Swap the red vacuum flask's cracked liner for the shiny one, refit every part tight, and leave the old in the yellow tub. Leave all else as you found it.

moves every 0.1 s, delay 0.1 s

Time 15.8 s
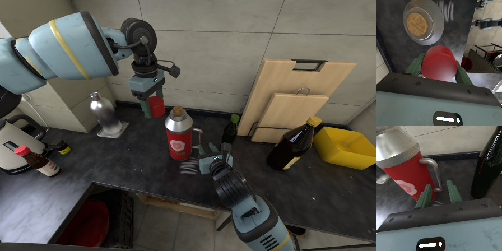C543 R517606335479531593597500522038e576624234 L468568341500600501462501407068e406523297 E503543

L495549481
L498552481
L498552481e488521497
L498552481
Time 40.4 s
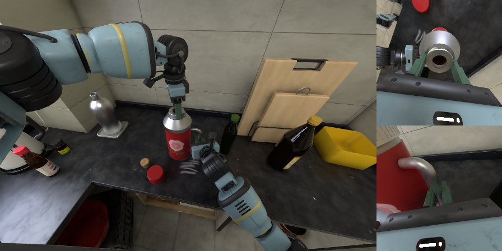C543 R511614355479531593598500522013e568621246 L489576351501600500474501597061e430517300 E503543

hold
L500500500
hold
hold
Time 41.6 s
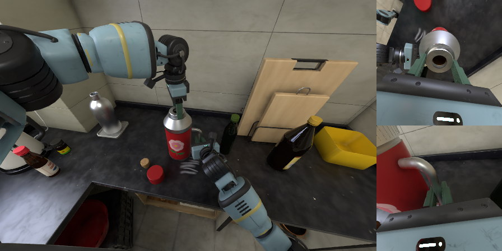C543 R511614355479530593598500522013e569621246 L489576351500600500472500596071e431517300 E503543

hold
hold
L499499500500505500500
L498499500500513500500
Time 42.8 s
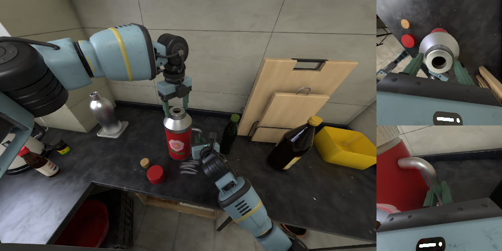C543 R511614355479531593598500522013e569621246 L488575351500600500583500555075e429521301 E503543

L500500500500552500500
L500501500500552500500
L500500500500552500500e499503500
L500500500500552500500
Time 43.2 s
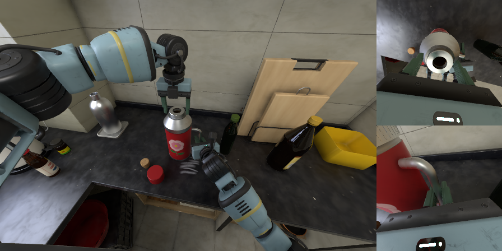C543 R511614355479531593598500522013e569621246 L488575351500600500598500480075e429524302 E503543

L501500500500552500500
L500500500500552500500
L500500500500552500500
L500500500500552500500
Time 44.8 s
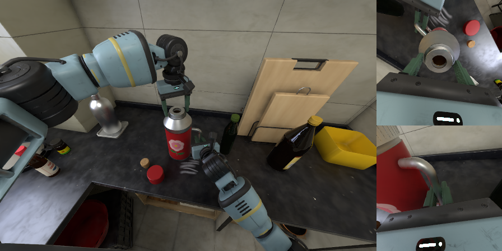C543 R511614355479531593598500522013e569621246 L488576351500600500407500463075e428529303 E503543

L501500499500500500460
L500500500500500500460
L500500500500500500460
L500500500500500500490
L500500500500492500490
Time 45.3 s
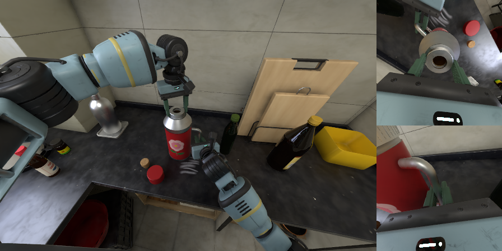C543 R511614355479531593598500522013e569621246 L488576351500600500407500463061e428529303 E503543

L500500500500481500490
L500500500500469500500
L500500500500457500500
L500500500500451500500e501493499
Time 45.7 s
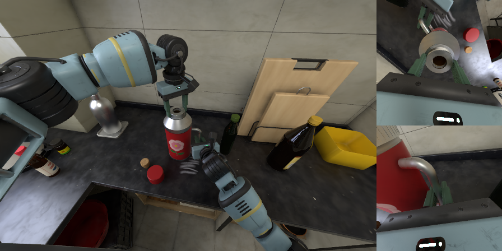C543 R511614355479531593597500522013e569621246 L488576351500600500420500440061e428529303 E503543

L500500500500450500500
L500500501500449500500
L500500501500449500500
L500500501500449500500
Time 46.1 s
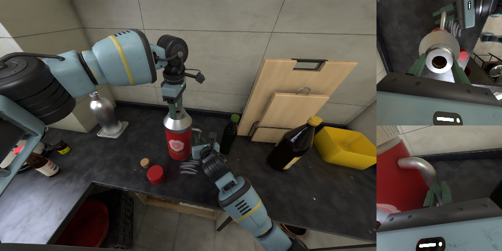C543 R511614355479531593598500522013e569621246 L488576351500600500482500402061e428527303 E503543

L500500500500449500500
L500500500500449500500
L500500501500449500500
L500500501500449500500
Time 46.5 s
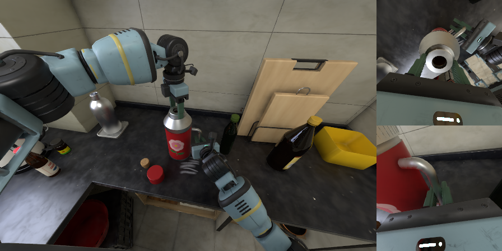C543 R511614355479531593598500522013e569621246 L488576351500600500555500417061e428526302 E503543

L500500501501449500500
L500500501501449500500e499493499
L499500501500449499500
L499500501500449500500
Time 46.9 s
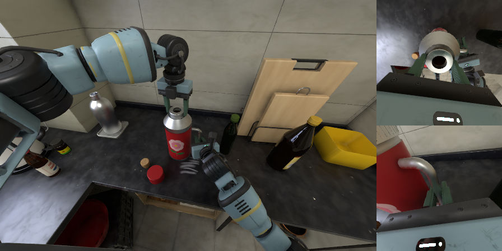C543 R511614355479531593598500522013e568621246 L488576351500600500598500478061e429524302 E503543

L500501501500449500500
L500501501500449500500
L499501501500449499500e501493499
L499501501500449499500
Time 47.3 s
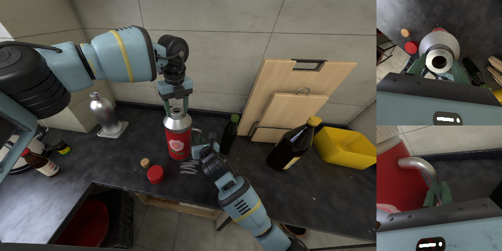C543 R511614355479531593598500522013e568621246 L488576351499600500586501552061e429523302 E503543

L499501502501449500500
L499501502501449500500
L498501501500449500500
L498501501500455500500
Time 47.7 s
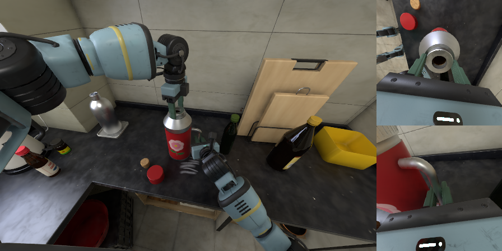C543 R511614355479531593598500522013e568621246 L488575351500600499526501597061e430520301 E503543

L498501501500465500500
L498500501500478501500
L499498501500490501500
hold
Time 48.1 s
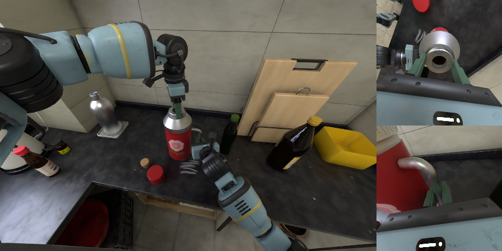C543 R511614355479531593598500522013e568621246 L488575351501600499472501596061e430518300 E503543

L499498500
hold
hold
hold
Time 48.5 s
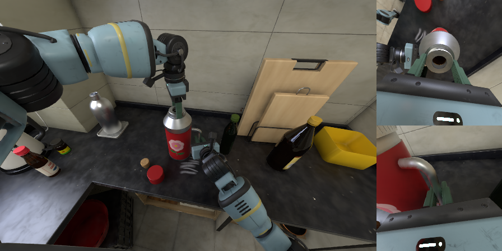C543 R511614355479531593598500522013e569621246 L488575351500600499471501596061e430518300 E503543

hold
R500500500500500500525 L499493500
R500500499 L499485500
R502498492 L500479500
R504495484 L501476500
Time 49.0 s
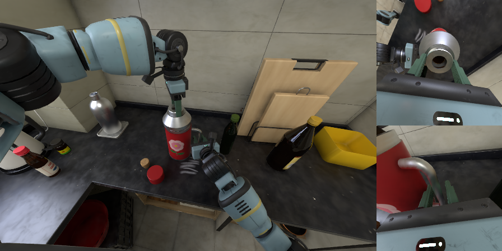C543 R511614355479531593598500522036e569621246 L488572351500600500471500596061e430516300 E503543

R506493478499500500500 L501474500
R508491475497500499500 L499475500501501500500
R513491472491500498500 L491479503500504500500
R519492472483500496500e512497504 L481484506500507500500
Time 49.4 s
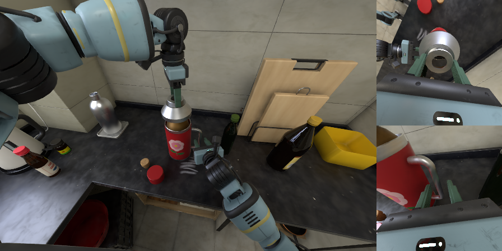C543 R514611346479533592598500522038e572623241 L488561351500600500472500596061e432512298 E503543

R524492472475500494500e512491520 L470491510500511500500
R528492472469500493500e518481537 L461497512500515500500
R530492470465499492500e526470549 L455500514500517500500
R532491468464499492500e530461552 L454502515500518500500
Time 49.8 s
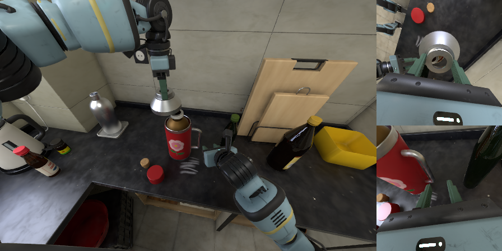C543 R524608333483563576598500522038e579619249 L476556355500600500488500599061e425512297 E503543

R530491470467500492500e528460543 L460511513500519501500
R525491475473500493500e531456535 L469521510500520501500
R515494485483500496500e526466523 L479534506500520500500
R507498495e512484510 L488545503500519500500
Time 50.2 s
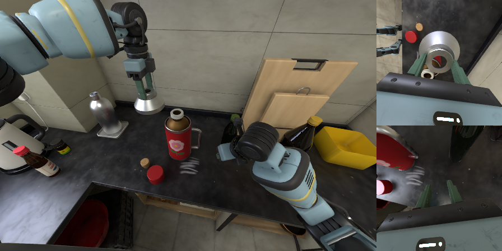C543 R536605321491591540597500523038e593602266 L459561361500600500517500599061e416516297 E503543

R501499499497500500500 L493550502500519500500
L494551502500519500500
L494552501500519500500e493522503
L494551502500519500500
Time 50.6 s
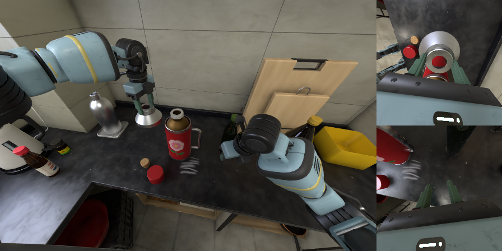C543 R538604319492594533597500522038e596598269 L455582362500600499545501590061e410526299 E503543

L495550502501519500500
L494551501501519500500
L494549501500519500500
L494547502500517500500
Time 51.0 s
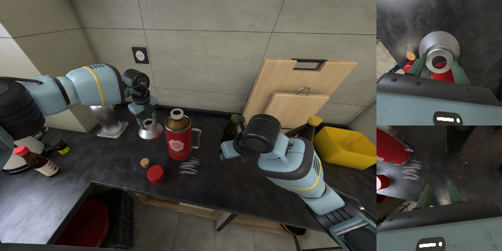C543 R538604319492594533597500522038e596598269 L452607363500600500571500570061e409540300 E503543

L496541501500513500500
L497532500500508500500
L499522500500504500500
L500515500500501500515
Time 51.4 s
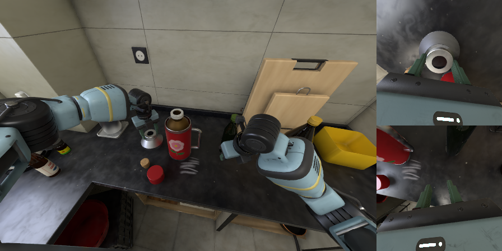C543 R538604319492594533597500522038e596598269 L450623363500600500582500558061e410547301 E503543

L500508500
L500503500
hold
hold
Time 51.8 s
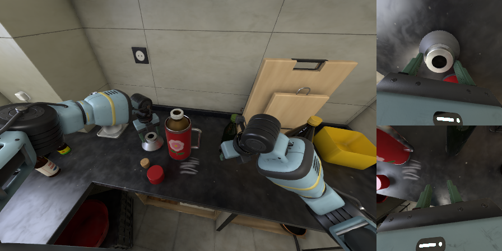C543 R538604319492594533597500522038e596598269 L450627363500600500582500557076e411549301 E503543

hold
L500492500500501500500
L500483500500503500500
L502471500500509500500
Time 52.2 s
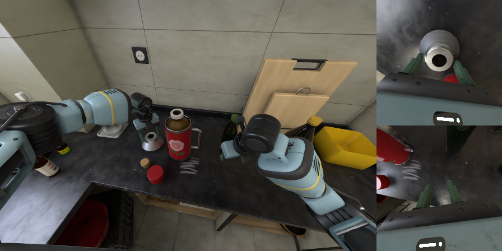C543 R538604319492594533597500522038e596598269 L450624363500600500583501555076e410547301 E503543

L505463499500517500497
L506454498500524500500
L507450497500529500500e498472498
L507448498500531500500
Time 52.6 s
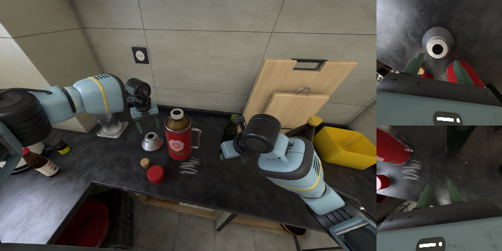C543 R538604319492594533597500522038e596598269 L452605363500600500597500524073e409537300 E503543

R500500500 L508448498500532500500
L508448498500532500500
L509449497499532500500
L513454496499531500500
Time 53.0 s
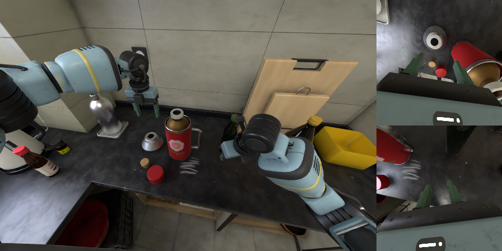C543 R538604319492594533597500522038e596598269 L455585361500600500598500482073e409530299 E503543

L520462494500531500497
L531477490500532500500
L541489487500532500500
L547497486500532500500
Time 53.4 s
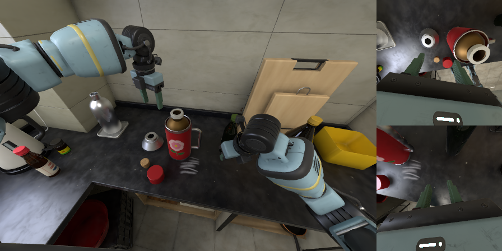C543 R538604319493594533597500522038e596598269 L469571357500600500575500434070e417523300 E503543

L548499485500531500500
L542500487500526500500
L532500490500520500500
L518500494500511500500
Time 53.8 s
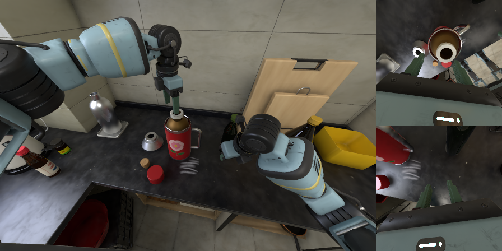C543 R538604319492594533597500522038e595598269 L485570352500600500546500411070e426523301 E503543

hold
hold
hold
hold
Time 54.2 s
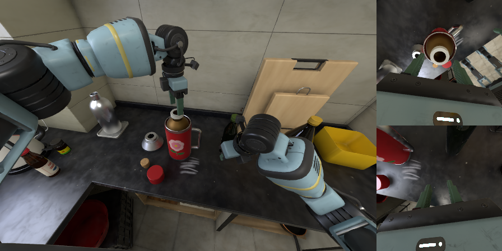C543 R538604319492594533597500522038e596598269 L488570351500600500541500409070e429523302 E503543

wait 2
L500505500
L500510500
L500513499
L500514500e497503500
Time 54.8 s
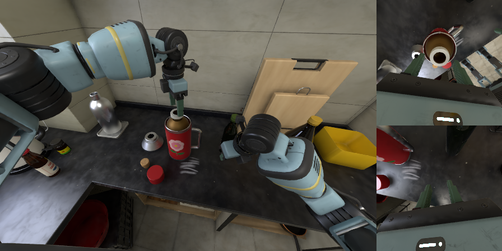C543 R538604319492594533597500522038e596598269 L488572351500600500541500409070e429524302 E503543

L500513500
L500509500
L500505500
hold
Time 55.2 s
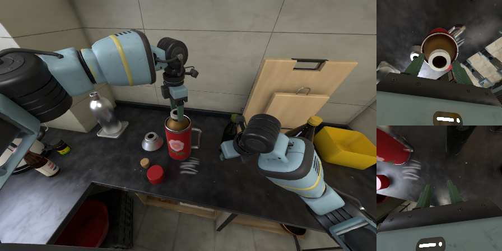C543 R538604319492594533597500522038e596598269 L488578351500600500541500409070e428526302 E503543

hold
L500500500500500500460
L500500500500500500460
L500500500500500500460
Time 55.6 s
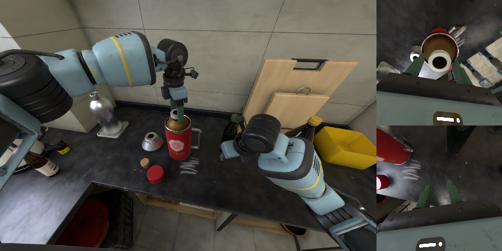C543 R538604319492594533597500522038e596598269 L488578351500600500541500409061e428526302 E503543

L500500500500500500490
L500500500500500500490
L500500500500500500490
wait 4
L500493499
L499486498
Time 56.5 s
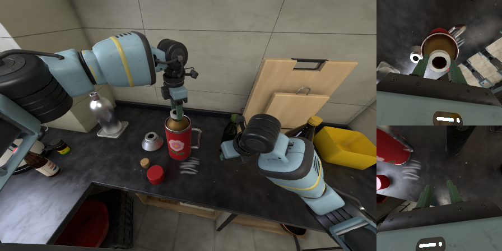C543 R538604319492594533597500522038e596598269 L488578351500600500541500409050e428525302 E503543

L494481491
L488481482
R500500500 L480481472
L475485465
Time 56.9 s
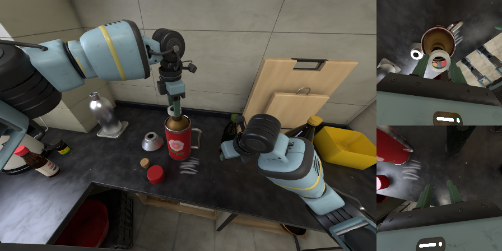C543 R538604319492594533597500522038e595598269 L485571347500600501541501409050e423522301 E503543

L476493463
L482505466
L492522473
L501537478e490512500
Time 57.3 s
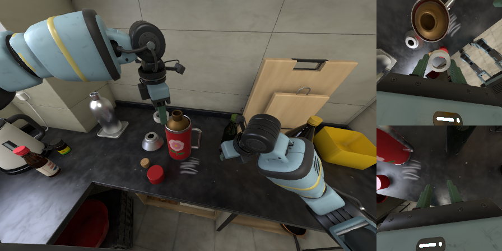C543 R538604319492594533597500522038e596598269 L475569331500600501541501409050e406521296 E503543

L505546482e497514503
L507548484
L508550484
L508550483
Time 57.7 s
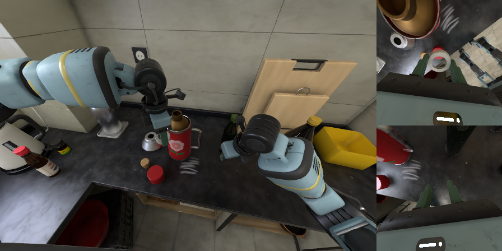C543 R538604319492594533597500522038e596598269 L477587324499600500541500409050e405526297 E503543

L508550483
L508549484
L507549484e507523505
L507549484e510523505
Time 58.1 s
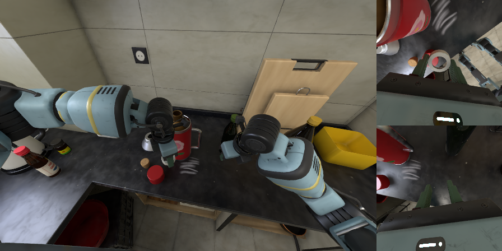C543 R538604319492594533597500522038e596598269 L481611316499600500541501409050e408540300 E503543

L507548485e510525504
L507545486500501499500e510526503
L505538490
L503531494
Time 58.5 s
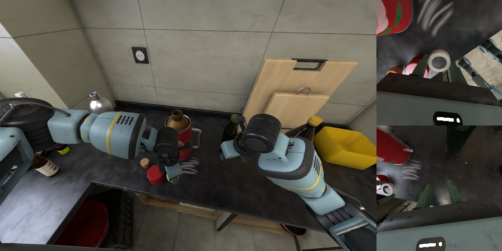C543 R538604319492594533597500522038e596598269 L484629310500600500541500409050e412547301 E503543

L501521497
L500514498500500500516
L500507500
hold
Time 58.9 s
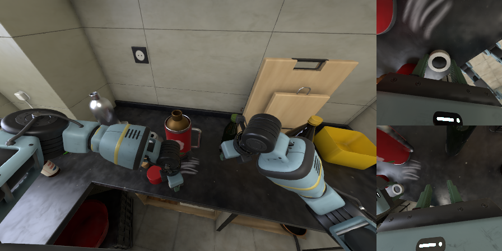C543 R538604319492594533597500522038e596598269 L484640308500600500540500408060e414554301 E503543

hold
hold
hold
R490493507504497501503e503488508 L499492500500499500500
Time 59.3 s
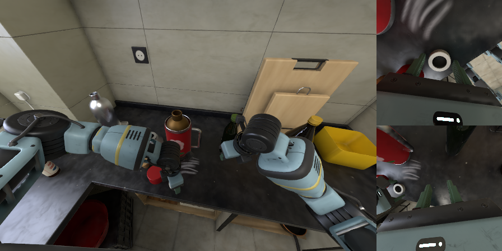C543 R538604319492594533597500522038e596598269 L484640308500600500540500408066e414554301 E503543

R479486515508494502506e505477516 L497484501
R471479521510491503500e504469522 L491475503501496498500
R465476523512489504505e501468523 L485468504502493496500
R462474525513488505500e494476520 L477461506503491495500
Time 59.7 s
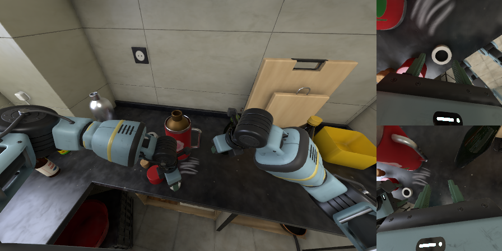C543 R528597326486589543595500532049e597590275 L482632309502600501544500410066e410551300 E503543

R461474525513488506504 L472459507503489494500
R461473525513488507500 L470458508503487493500
R460473525512488507504 L470458508504487494500
R461473525512488508500 L470459509505487494500e462480472
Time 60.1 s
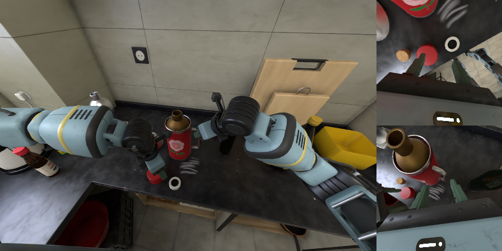C543 R509585338468577555586500550057e590581284 L468611313512599509561500421066e388540290 E503543

R461473524512488508504 L469460511505488494500
R461472524512488509500 L468466516505488495500
R462474523511488509503 L467472523505487495500
R468478520509490508500 L465479531505487495500
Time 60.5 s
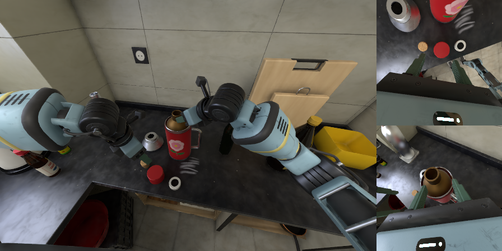C543 R493573349449562560576500565064e582578289 L454596320517596520575500434066e374535277 E503543

R475482515507492507500e484500504 L464484537506488496500
R486489508505496504500 L463487539507488496500
L463487539507487496500
L462487538507487496500e492498488
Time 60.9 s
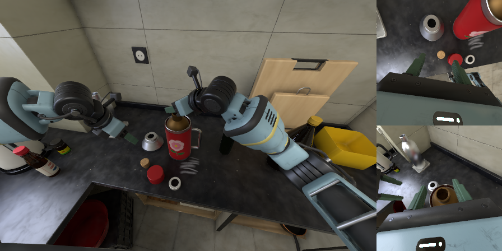C543 R486568353441554560571500570064e577578290 L438590336519593532586500449066e368536269 E503543

R500501500 L463487539507487497500
L462487539507487497500
L462488538507487498500
L461487539508487498500
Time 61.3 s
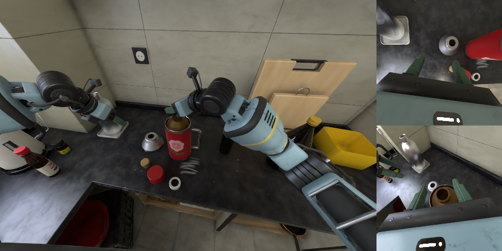C543 R486569353441554560571500570064e577578290 L422585353516588545594500467066e366536267 E503543

L462487539508487498500
L462487538508488498500
L462486538509488499497
L461486539509487500500e506495508
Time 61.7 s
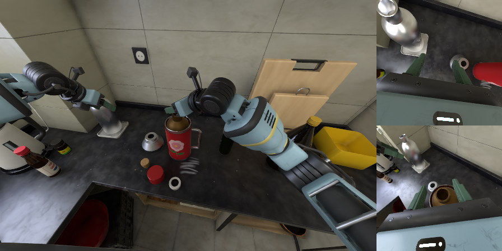C543 R486569353441554560571500570064e577578290 L407580368510583555598499483065e366537268 E503543

L461486539508487500500e509494511
L461485538508487500500e511499515
L463486537508488500500e513500517
L468489532507489501500
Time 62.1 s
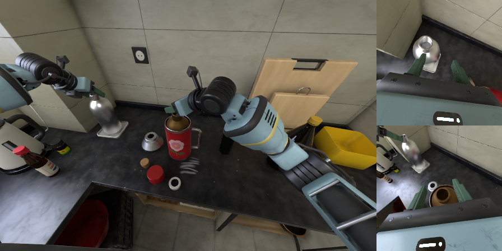C543 R486568353441554560571500570064e577578290 L390573384499575566600500502063e370535272 E503543

L475490525506491501500
L487496513
L497498504
hold
